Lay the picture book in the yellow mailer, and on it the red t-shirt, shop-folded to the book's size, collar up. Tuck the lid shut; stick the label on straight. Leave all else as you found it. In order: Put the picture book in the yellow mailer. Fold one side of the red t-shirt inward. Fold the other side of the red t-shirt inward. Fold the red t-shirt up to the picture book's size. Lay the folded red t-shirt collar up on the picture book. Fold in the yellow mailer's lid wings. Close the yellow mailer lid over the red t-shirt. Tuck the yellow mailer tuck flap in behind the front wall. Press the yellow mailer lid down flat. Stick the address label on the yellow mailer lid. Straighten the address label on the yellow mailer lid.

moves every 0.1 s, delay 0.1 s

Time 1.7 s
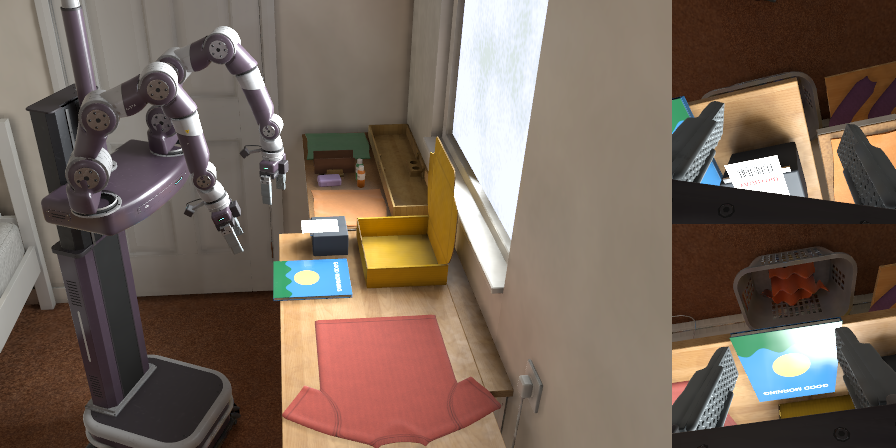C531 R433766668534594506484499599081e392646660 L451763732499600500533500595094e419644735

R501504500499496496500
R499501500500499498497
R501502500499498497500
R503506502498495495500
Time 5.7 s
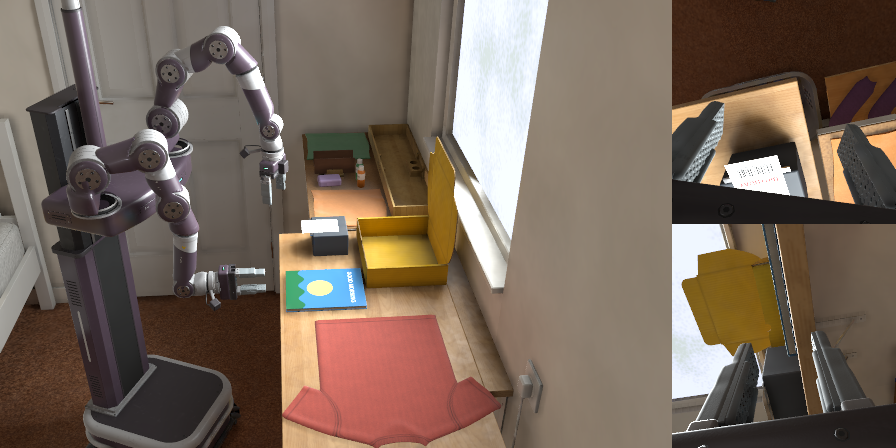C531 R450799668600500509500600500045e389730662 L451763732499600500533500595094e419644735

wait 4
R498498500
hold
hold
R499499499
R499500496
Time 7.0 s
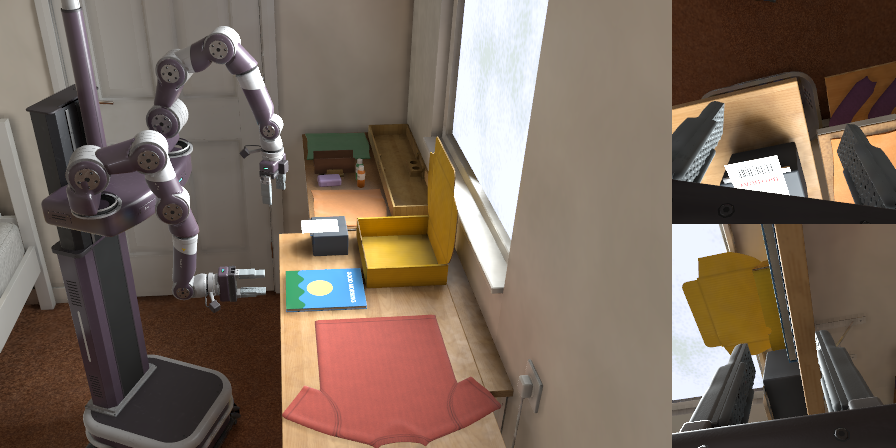C531 R451799666600500509500600500051e390730660 L451763732499600500533500595094e419644735

R509504482500500500506
R510504485
R511503489
R514502492
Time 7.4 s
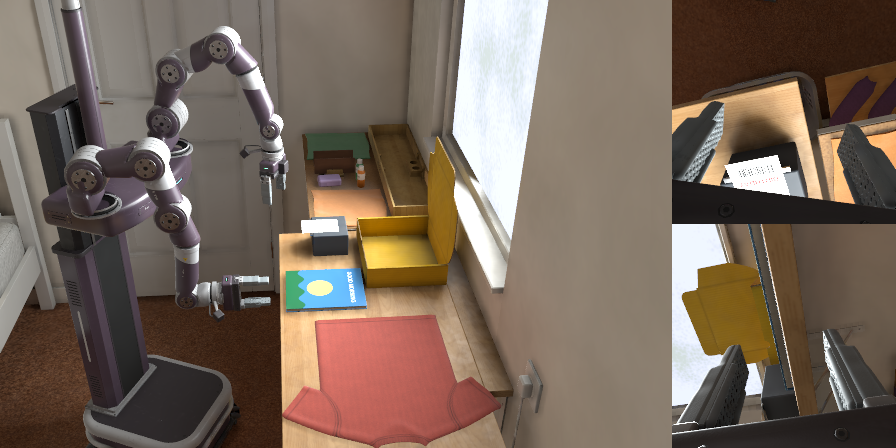C531 R455801658600500510500600500063e391733652 L451763732500600500533500595094e419644735

R518502495
R519501498
R519500501
R517500502
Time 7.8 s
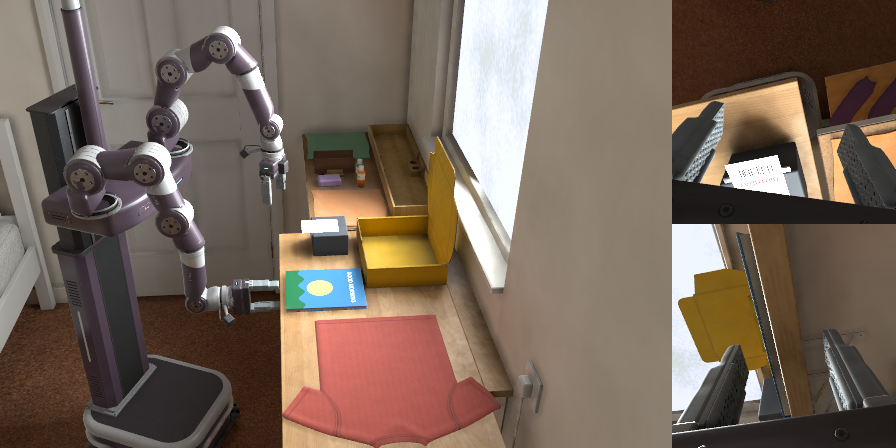C531 R463802656600500510500600500063e393735650 L451763732500600500533500595094e419644735

R515499501
R510499500
R505499500
hold
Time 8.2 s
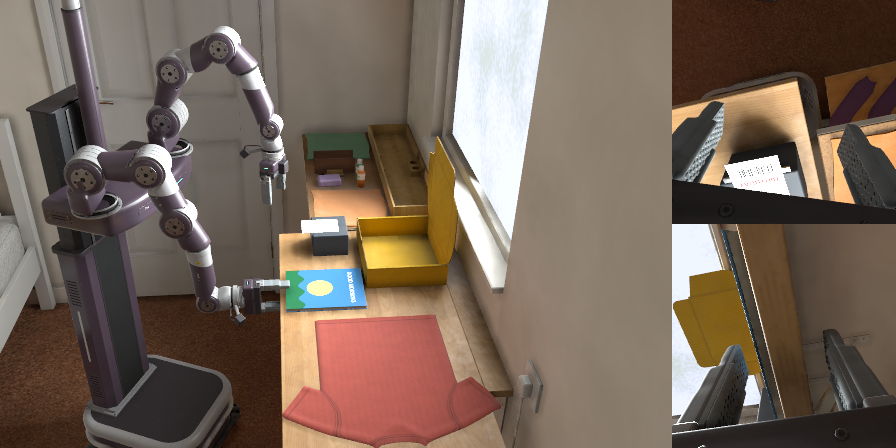C531 R469803656600500510500600500063e395736651 L451763732500600500533500595094e419644735

hold
hold
R499500500
R499501500
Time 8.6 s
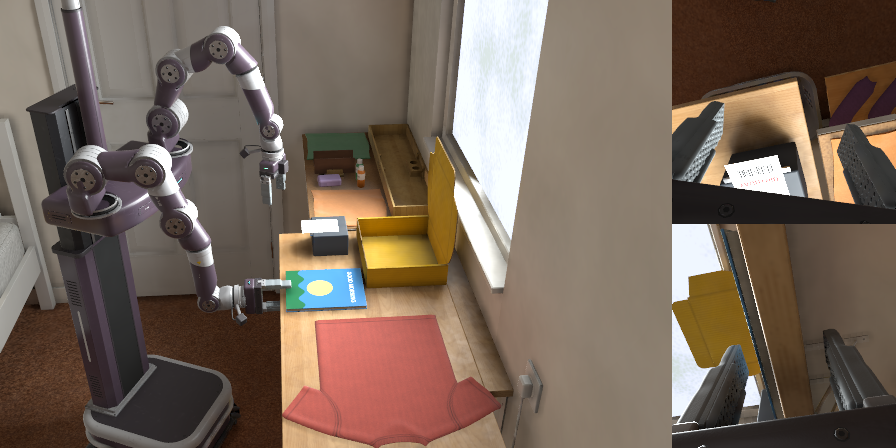C531 R470802656600500510500600500063e395735651 L451763732499600500533500595094e419644735

R499501500
R499501500
R499501500
R499501500
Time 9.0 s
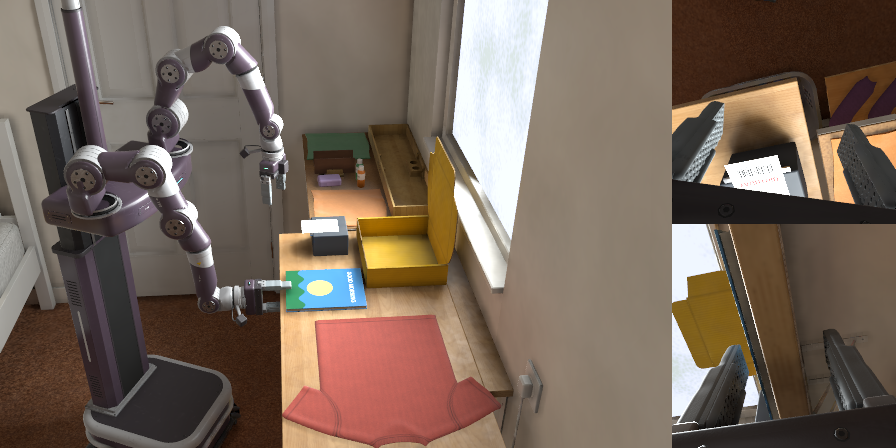C531 R470803656600500509500600500063e395736651 L451763732499600500533500595094e419644735

R499501500
R499501500
R499501500
R499501500
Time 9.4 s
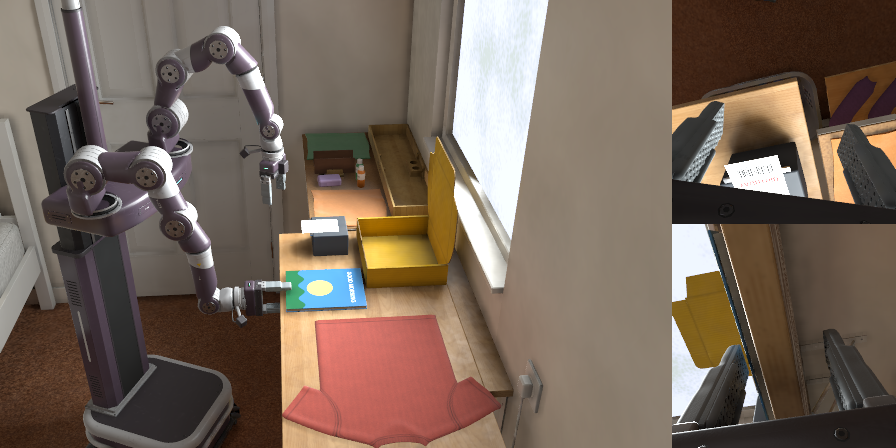C531 R470804657600500509500600500063e395737651 L451763732499600500533500595094e419644735

R499501500
R498502500
R498502500
R499501500
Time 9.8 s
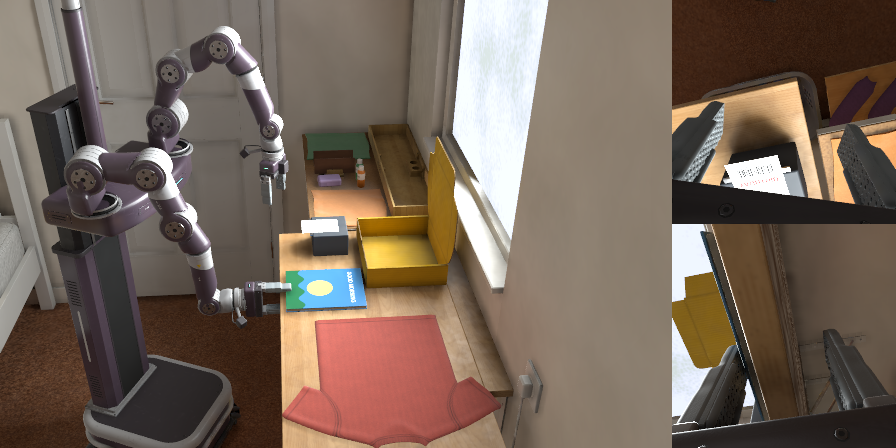C531 R470805657600500509500600500063e394738651 L451763732499600500533500595094e419644735

R500501500
R499501500
R499502500501500500500
hold
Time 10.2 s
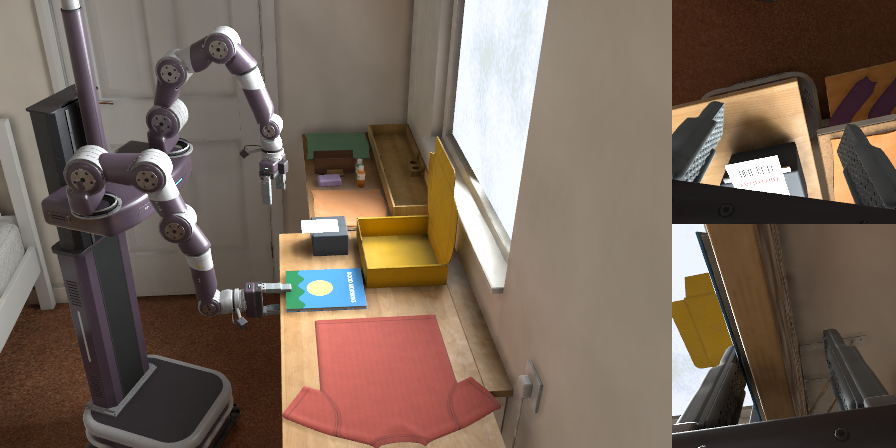C531 R470806657600500509500600500064e394739651 L451762732500600500533500595094e419644735

R499499500500500500500
hold
hold
hold
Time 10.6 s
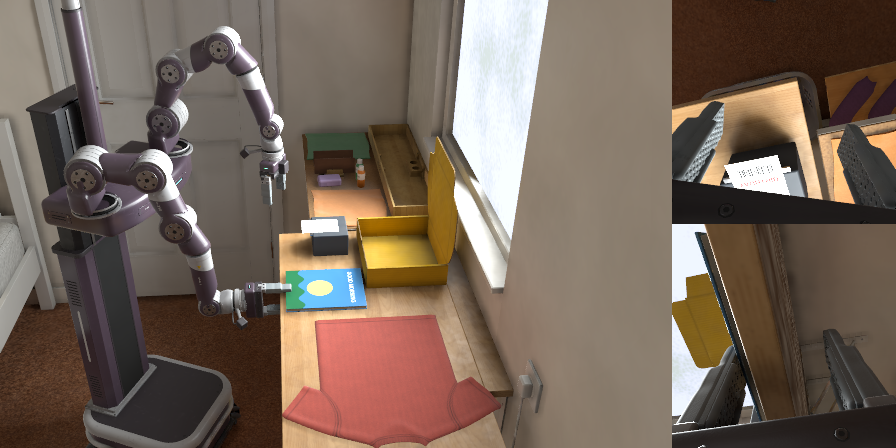C531 R470806657600499509501600500063e394740651 L451763732499600500533500595094e419644735

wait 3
R498500500
R498501500
hold
hold
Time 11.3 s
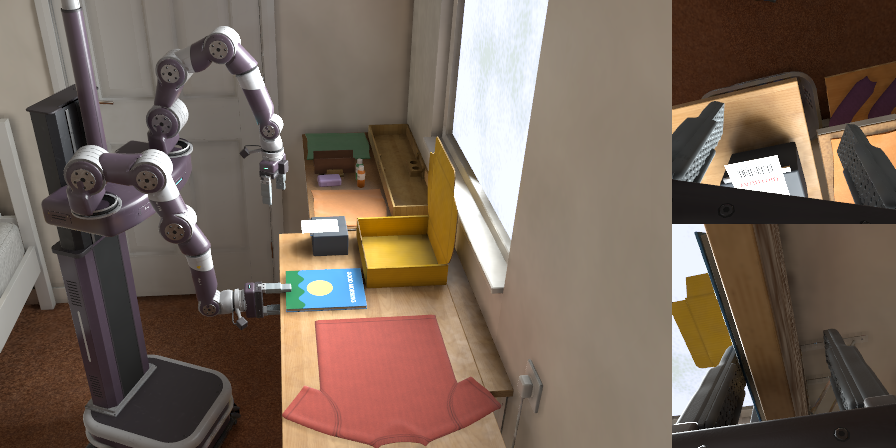C531 R470806657600499509501600500064e394740651 L451762732500600500533500595094e419644735

R498502500
R497502499
R495502499
R493502499
R491502499
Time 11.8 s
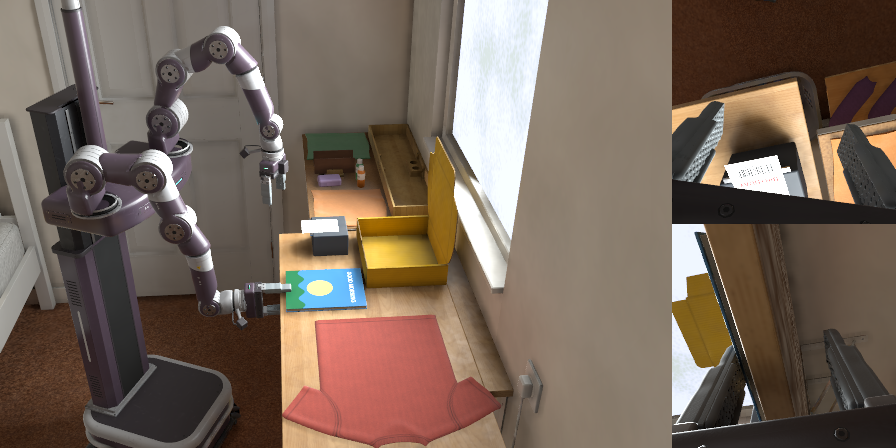C531 R470806657600499510501600500064e394740651 L451763732499600500533500595094e419644735

R490501499
R490502499
R490502499
R490502498
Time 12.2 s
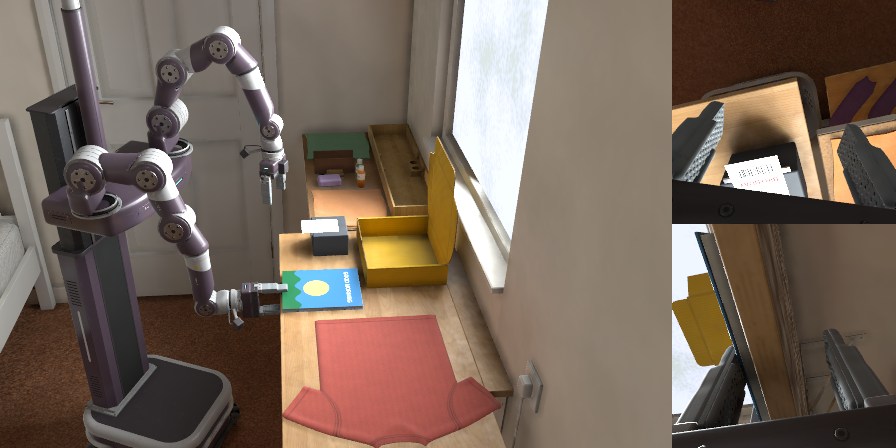C531 R467806657600499510501600500064e393739651 L451763732499600500533500595094e419644735

R490502498
R490502498
R489502499
R489501499
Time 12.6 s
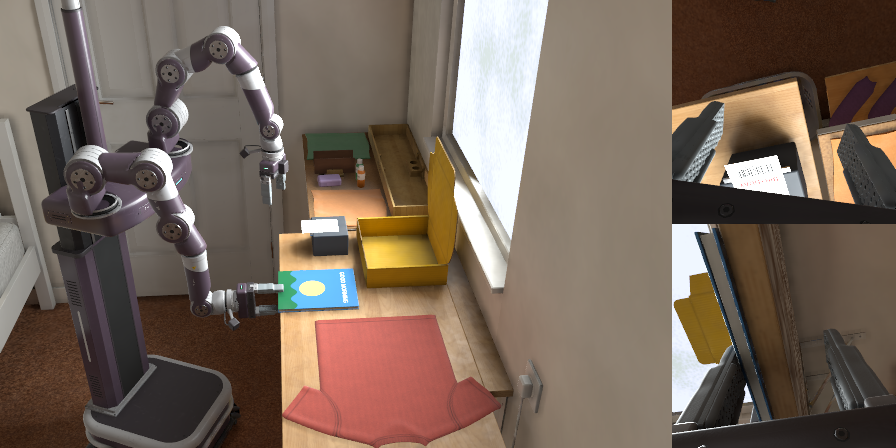C531 R464806656600499510501600500064e393739651 L451763732499600500533500595094e419644735

R490502498
R491502498
R492501499
R494502499
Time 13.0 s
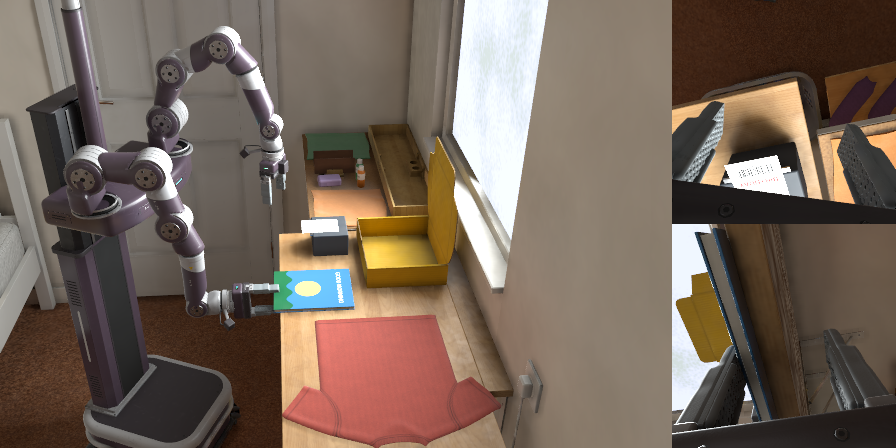C531 R461806656600499510501600500064e392739650 L451763732499600500533500595094e419644735

R495502499
hold
hold
R498499499500500500496
R497498499500501501485
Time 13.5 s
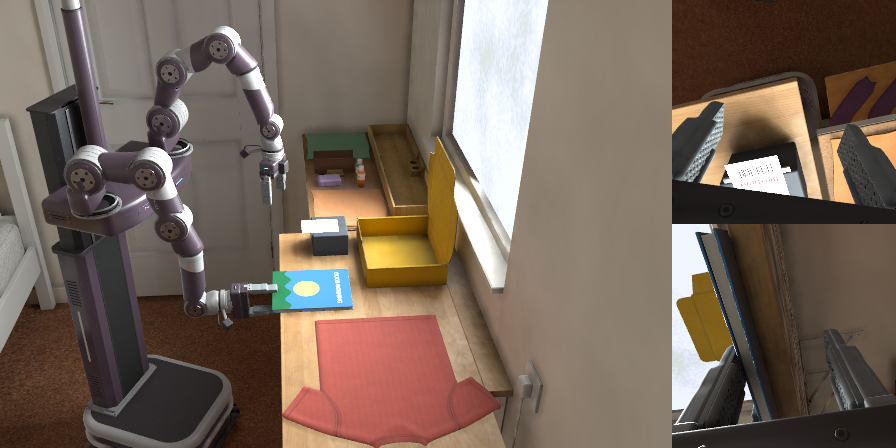C531 R460806656600499510501600500064e392739650 L451763732499600500533500595094e419644735

R497497499
R497498499500500502487
R498495499
R498497499500500502488
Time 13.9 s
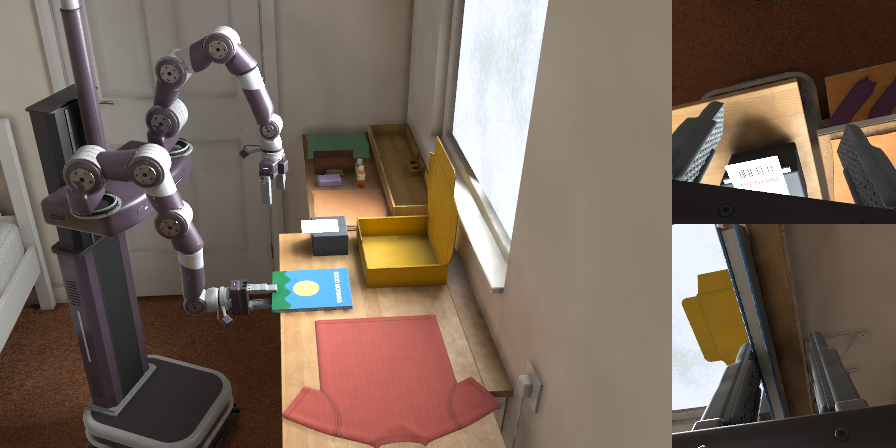C531 R460803656600499509501600500039e392736650 L451762732500600500533500595094e419644735

R499493499
R499495499500500501494
R499494500
R500495500
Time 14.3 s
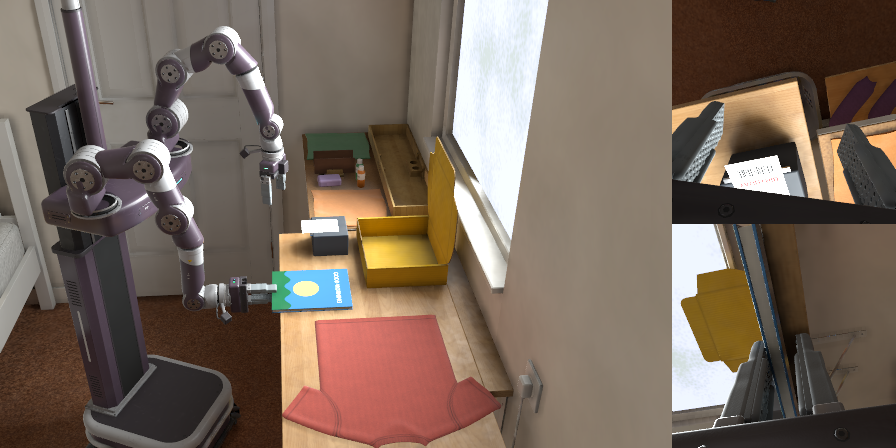C531 R460801656600500509500600500022e393732650 L451763732499600500533500595094e419644735

hold
hold
R499499500500501500491
hold
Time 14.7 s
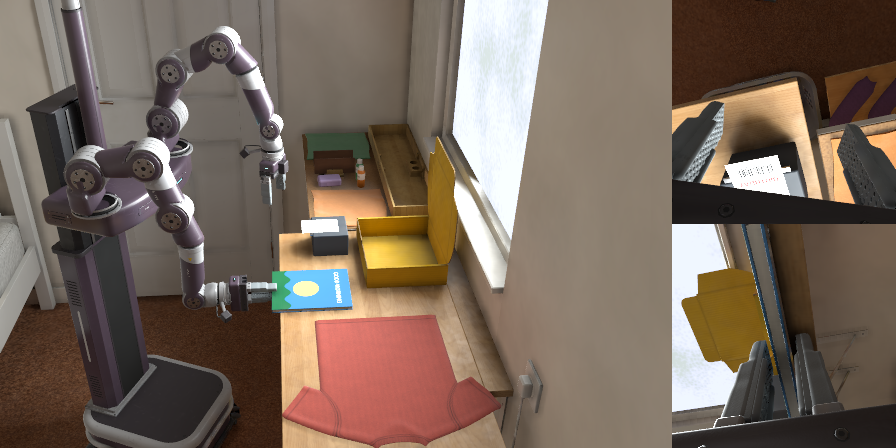C531 R460800656600500509500600500022e393731650 L451762732500600500533500595094e419644735

hold
hold
R499499499500500500487
hold
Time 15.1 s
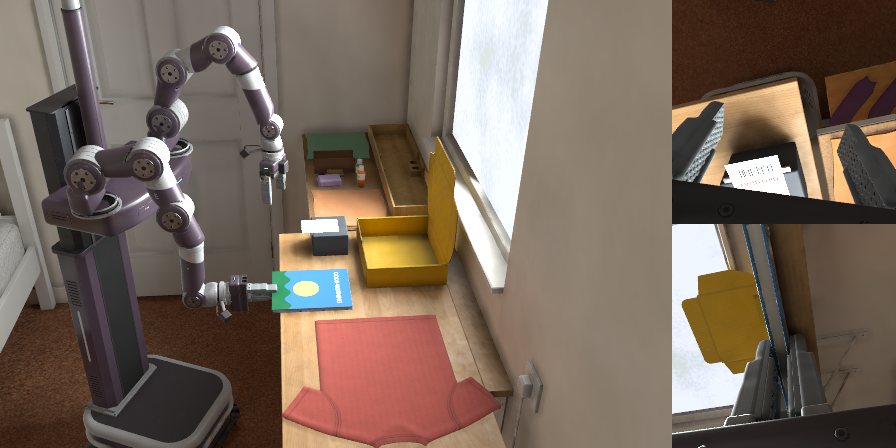C531 R460799656600501508499600500013e393731651 L451763732499600500533500595094e419644735

hold
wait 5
R499497500
R499495500
R499492500
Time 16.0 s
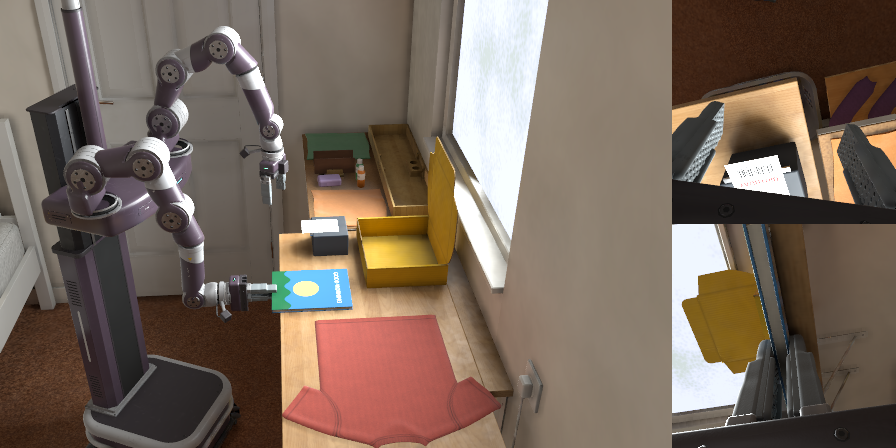C531 R460799656600501509499600500012e393730651 L451763732499600500533500595094e419644735

R499489500
R499488500
R500488500
R500490500
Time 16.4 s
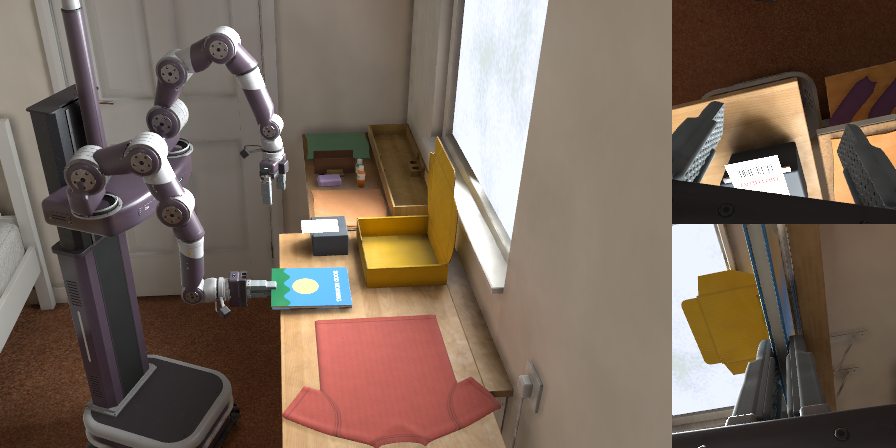C531 R460796656600502508498600500012e394726651 L451763732499600500533500595094e419644735

R500492500
R499495500
hold
hold
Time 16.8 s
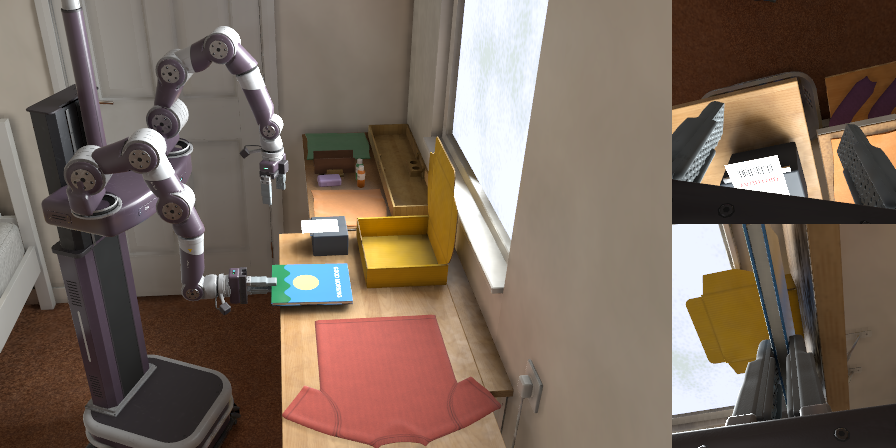C531 R460793656600502508498600500012e394724651 L451763732499600500533500595094e419644735

hold
R499498500500500498500
hold
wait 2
R500496500500499497500
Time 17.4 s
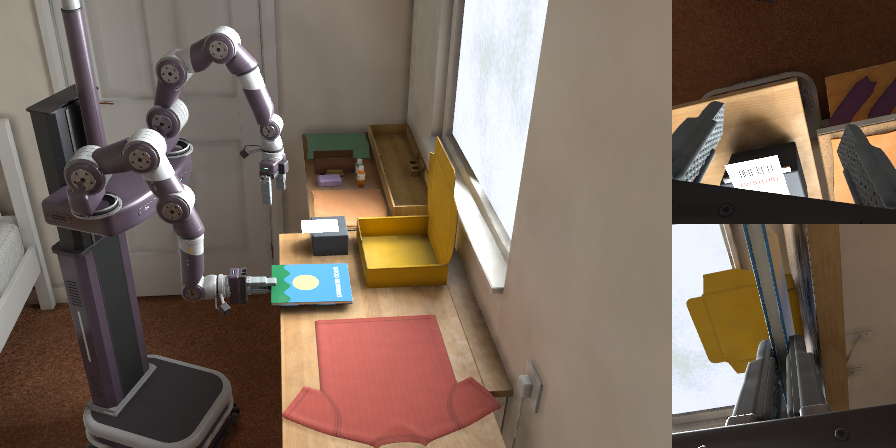C531 R460793656600502508498600500012e394724651 L451763732499600500533500595094e419644735

R500493501500498497500
R501490502500498498500
R502486503501497498500
R503482504501495498500
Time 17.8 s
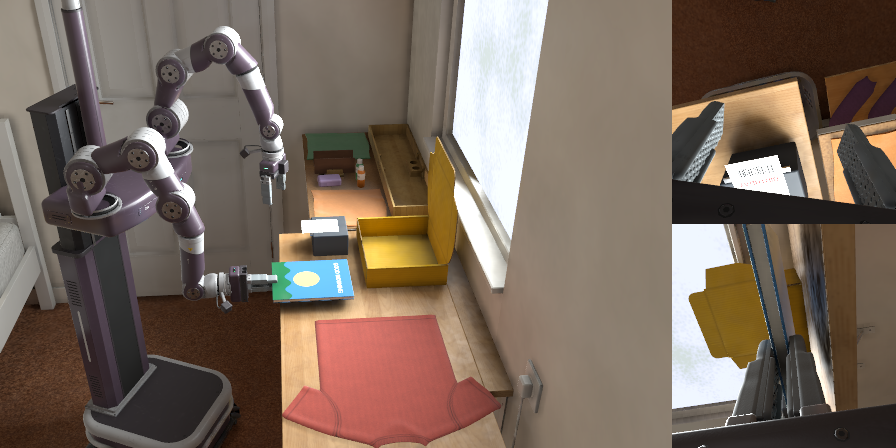C531 R460791657599501512499600500012e395723650 L451763732499600500533500595094e419644735

R505478505500494498500
R504477505500494497500
R503477505501493497500
R501477505501492497500
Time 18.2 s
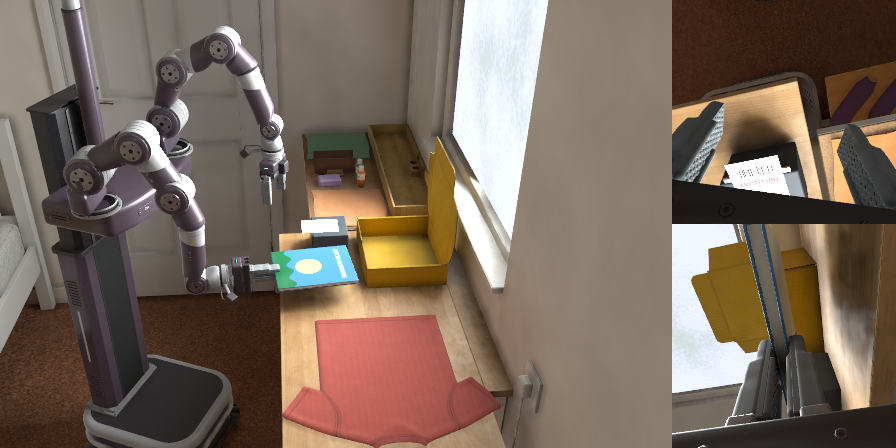C531 R462782659598500522500600500012e396715647 L451763732499600500533500595094e419644735

R499479504501491497500
R499480503501490498500
R500481503500490498500
R499481504500489498500
